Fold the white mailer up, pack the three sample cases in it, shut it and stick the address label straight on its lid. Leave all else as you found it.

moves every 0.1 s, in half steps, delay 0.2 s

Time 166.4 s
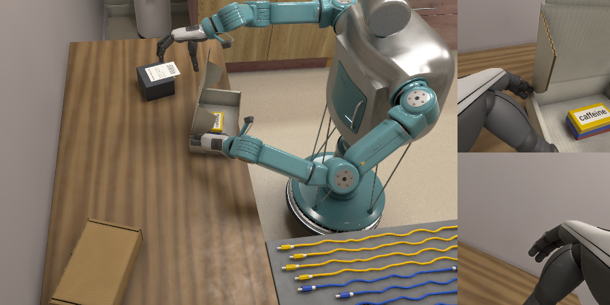C552 R468716503459588475409458503094t510470614i521579625m504580626e535719575 L502770473502573568600498500096t517515622i522394623m504393625e595753428

R492502512500502500500 L502530507497488497500t492492500i494508502
R491502511 L503530505497488495500i494510502m501501501
R492502509501502498500 L503530505498490493500t493495500i494512503
R492502509 L505528504499490492500i494513503
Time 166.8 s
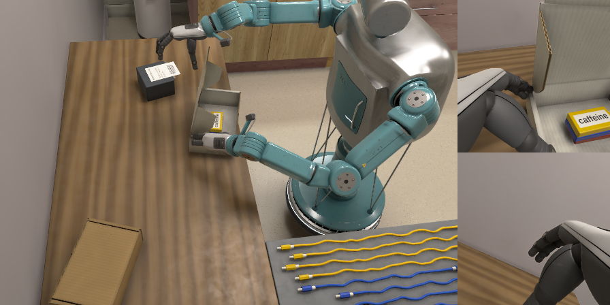C552 R467716506459588475409458504094t510470614i521579625m504580626e535719576 L502770474496574568600499507096t512510622i522393623m503393625e597755427

R492502509500502500500 L506528505498490490500t496498500i493514503
R494502508 L505528504498492490500t498498500i493516503
Lt501499501
R497502500 L504526501t503500500
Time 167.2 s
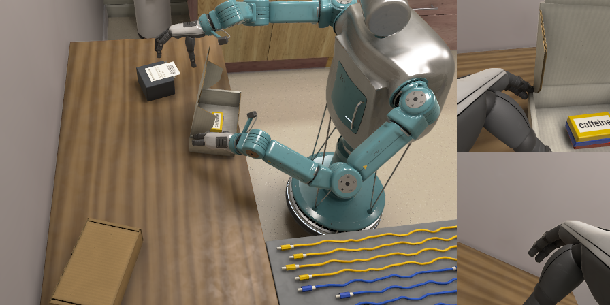C552 R466716508459588476409459505094t510470614i521579625m504580626e535719577 L502770475490574567599501515096t507507622i522394624m504393626e598757427

Lt506502501
Lt506505501i492515503
Lt505505500
Lt503504500
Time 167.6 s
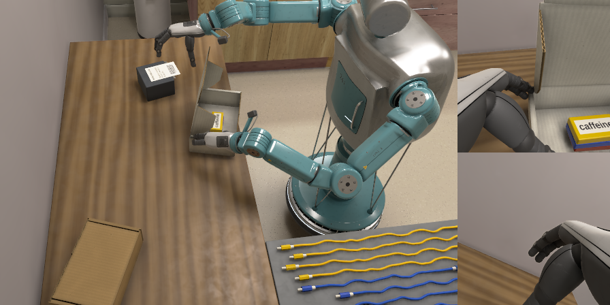C552 R466716508459588476409458505094t510470614i521579625m504580626e535720578 L502770475489574567599501515096t510507623i522395624m504394626e599757427

hold
hold
Li491515502
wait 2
L507516501
L507504501m500500499
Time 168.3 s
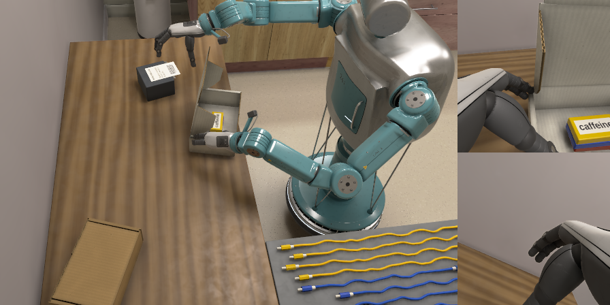C552 R466716508459588476409458505094t510470614i521579625m504580626e535720578 L502770475489574567599501515096t515512623i522395624m504394626e598757427

L506496500
L503490500i494511502
L503482500i495509501m501499500
L510478501i497504501
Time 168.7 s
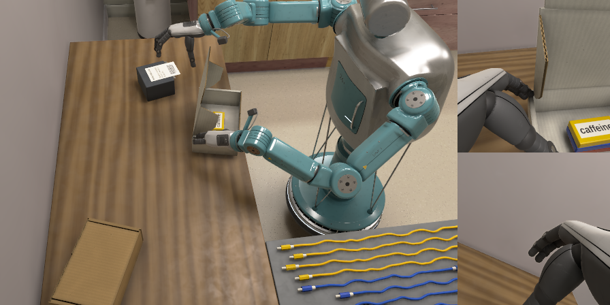C552 R466716508459588476409459505094t510470614i521579625m504580626e535720578 L503769475490574566599499515096t515512623i517403626m503394625e598756427

L548478496494500498500i503492499
L592484491489502501500i506486498e555510447
R501500498 L614488489486502501500i506486497
L615490498485502503500i506491498
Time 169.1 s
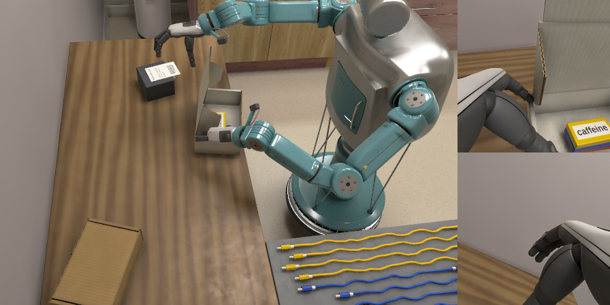C552 R466716508459588476409459505094t510470614i521579625m504580626e535719578 L507765475492576565599497516096t515512623i513409627m504393625e599755424

L599498529489502507500
L582506561495502512500
L568510584498502514500
L559514597498504514500m500501500
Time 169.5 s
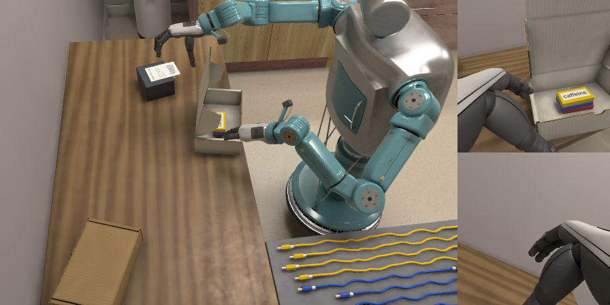C552 R466716508459588476409459505094t510470614i521579625m504580626e535719577 L530763475490581557599502515096t515512623i521394624m504393625e613759414

L550522602500504516500
L540532602501506517500
L527542601503508515500
L515550602502508513500e511544564
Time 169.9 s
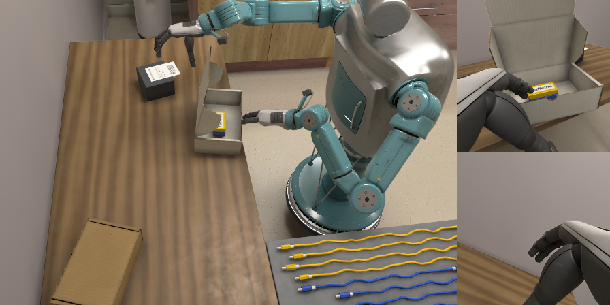C552 R466716508459588476409459505094t510470614i521579625m504580626e535719577 L543766495481580556598514513096t515512623i521394624m504394625e617768422

L511558601502508513500e514540564
L509556594502508513500
L506534558501506508500
L502512520
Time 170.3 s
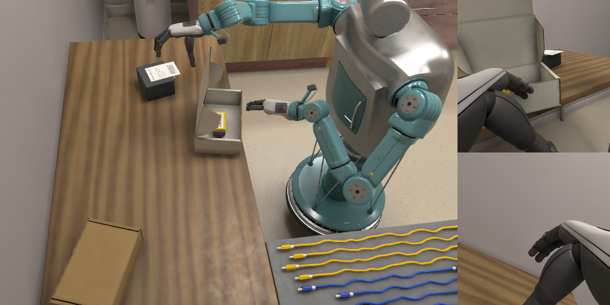C552 R466716508459588476409459505094t510470614i521579625m504580626e535719577 L547776517476577559597524508096t515512623i521394624m504394625e619778436

hold
hold
L484502510501494498500
L469504518500488500500
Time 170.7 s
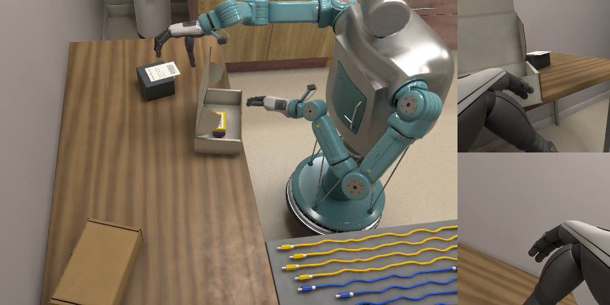C552 R466716508459588476409459505094t510470614i521579625m504580626e535719577 L548781525475576560596528505096t515512623i521394624m504394625e621781441

R498500496 L467504514500490500500
R498500490500498500500 L472502505
R499500486500496500500 L474500499
R498502487 L476500501
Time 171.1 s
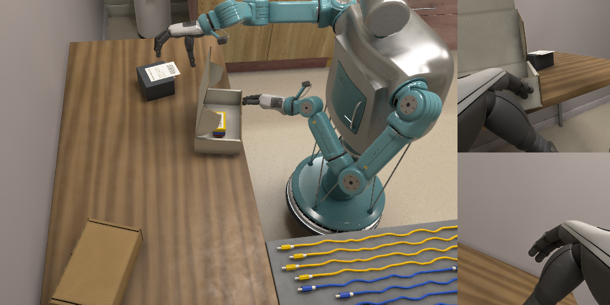C552 R466716508459588476409459505094t510470614i521579625m504580626e535719577 L542781528471576558596527511096t515512623i521394624m504394625e618782447

R496500489500498500500 L476500501
R496500486500498500500 L476500501m499499500
R496500486500498500500 L476500501m499499501
R498500487500496500500 L476500501
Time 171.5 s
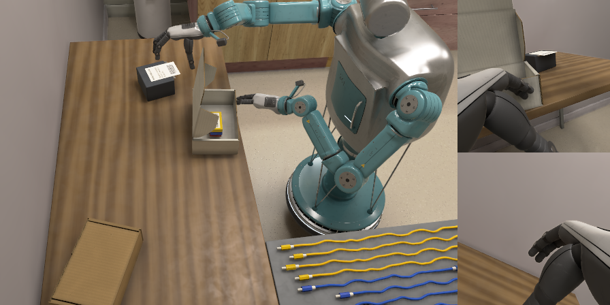C552 R465716505459588475409459503094t510470614i521579625m504580626e535719574 L537781528471576559596527511096t515512623i521394624m504394625e615780448

R496500489e500492497 L476500501
R496500489500498500500 L477500502
L486500501e488492498
Lm500500499
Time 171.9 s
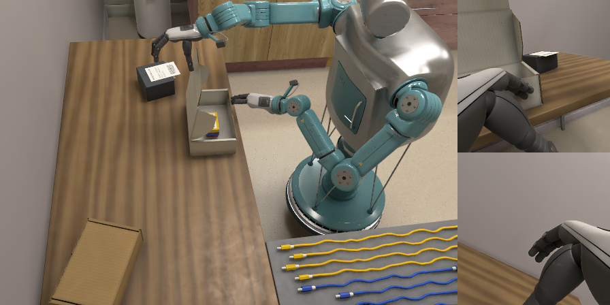C552 R464716502460588474409459501094t510470614i521579625m504580626e535717573 L532781528471576558596527511096t515512623i521394624m504394626e612779450

hold
hold
hold
hold
